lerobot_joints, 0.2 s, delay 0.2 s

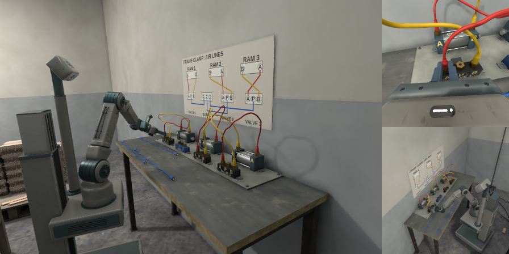R joints -53 28 13 101 -91 54 120, 490 472 75, 90 10 -43, 11 -99 0, 14. Torso joints 288. Base. Camera 227 -1091 429, 29 94 -20, 95 -30 -4
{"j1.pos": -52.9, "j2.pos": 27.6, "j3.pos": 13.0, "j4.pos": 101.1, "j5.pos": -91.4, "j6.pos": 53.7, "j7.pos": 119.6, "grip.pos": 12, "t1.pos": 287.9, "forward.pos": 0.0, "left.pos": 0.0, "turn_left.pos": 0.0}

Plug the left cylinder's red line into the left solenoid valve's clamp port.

{"j1.pos": -52.8, "j2.pos": 27.7, "j3.pos": 13.0, "j4.pos": 101.1, "j5.pos": -91.2, "j6.pos": 53.6, "j7.pos": 119.4, "grip.pos": 26, "t1.pos": 288.3, "forward.pos": 0.0, "left.pos": 0.0, "turn_left.pos": 0.0}
